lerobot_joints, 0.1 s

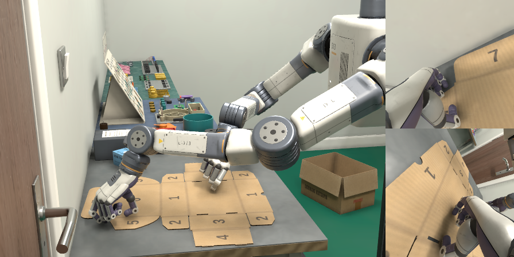R joints 38 38 -65 114 40 -54 -19, 475 -42 1, 38 -6 -92, 18 98 0, 31, tips 15 15 107, 16 78 108, 6 43 74, -10 40 66, -21 39 60. L joints 61 9 -55 45 27 -68 49, 740 139 1, -12 -3 -99, -95 -29 12, 26, tips 16 -19 106, 17 -75 108, 6 -44 74, -10 -40 66, -22 -39 60. Torso joints 683. Base. Camera 644 1303 582, -8 -95 -28, -100 9 -2
{"right_j1.pos": 38.3, "right_j2.pos": 37.7, "right_j3.pos": -65.0, "right_j4.pos": 114.0, "right_j5.pos": 40.2, "right_j6.pos": -54.0, "right_j7.pos": -19.3, "right_grip.pos": 32, "right_thumb_x.pos": 15.1, "right_thumb_y.pos": 15.1, "right_thumb_z.pos": 107.1, "right_index_x.pos": 15.8, "right_index_y.pos": 78.5, "right_index_z.pos": 107.5, "right_middle_x.pos": 5.8, "right_middle_y.pos": 43.5, "right_middle_z.pos": 74.3, "right_ring_x.pos": -9.8, "right_ring_y.pos": 40.2, "right_ring_z.pos": 66.5, "right_little_x.pos": -20.8, "right_little_y.pos": 39.0, "right_little_z.pos": 59.6, "left_j1.pos": 60.6, "left_j2.pos": 9.3, "left_j3.pos": -54.7, "left_j4.pos": 45.5, "left_j5.pos": 27.0, "left_j6.pos": -67.7, "left_j7.pos": 49.0, "left_grip.pos": 27, "left_thumb_x.pos": 16.2, "left_thumb_y.pos": -18.6, "left_thumb_z.pos": 106.4, "left_index_x.pos": 16.6, "left_index_y.pos": -75.3, "left_index_z.pos": 107.6, "left_middle_x.pos": 6.1, "left_middle_y.pos": -43.6, "left_middle_z.pos": 74.1, "left_ring_x.pos": -9.8, "left_ring_y.pos": -40.2, "left_ring_z.pos": 66.1, "left_little_x.pos": -21.7, "left_little_y.pos": -39.2, "left_little_z.pos": 59.7, "t1.pos": 682.8, "forward.pos": 0.0, "left.pos": 0.0, "turn_left.pos": 0.0}

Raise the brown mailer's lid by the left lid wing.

{"right_j1.pos": 37.9, "right_j2.pos": 37.3, "right_j3.pos": -65.5, "right_j4.pos": 112.5, "right_j5.pos": 40.2, "right_j6.pos": -53.1, "right_j7.pos": -20.0, "right_grip.pos": 33, "right_thumb_x.pos": 16.5, "right_thumb_y.pos": 14.4, "right_thumb_z.pos": 107.8, "right_index_x.pos": 15.9, "right_index_y.pos": 78.8, "right_index_z.pos": 108.4, "right_middle_x.pos": 5.8, "right_middle_y.pos": 43.6, "right_middle_z.pos": 74.3, "right_ring_x.pos": -10.1, "right_ring_y.pos": 40.3, "right_ring_z.pos": 66.9, "right_little_x.pos": -20.5, "right_little_y.pos": 39.0, "right_little_z.pos": 59.7, "left_j1.pos": 59.7, "left_j2.pos": 9.5, "left_j3.pos": -54.9, "left_j4.pos": 46.7, "left_j5.pos": 26.5, "left_j6.pos": -67.9, "left_j7.pos": 49.9, "left_grip.pos": 27, "left_thumb_x.pos": 16.1, "left_thumb_y.pos": -18.8, "left_thumb_z.pos": 106.5, "left_index_x.pos": 16.6, "left_index_y.pos": -75.5, "left_index_z.pos": 107.7, "left_middle_x.pos": 6.1, "left_middle_y.pos": -43.7, "left_middle_z.pos": 74.1, "left_ring_x.pos": -9.6, "left_ring_y.pos": -40.3, "left_ring_z.pos": 65.9, "left_little_x.pos": -21.5, "left_little_y.pos": -39.2, "left_little_z.pos": 59.8, "t1.pos": 682.0, "forward.pos": 0.0, "left.pos": -0.1, "turn_left.pos": 0.0}
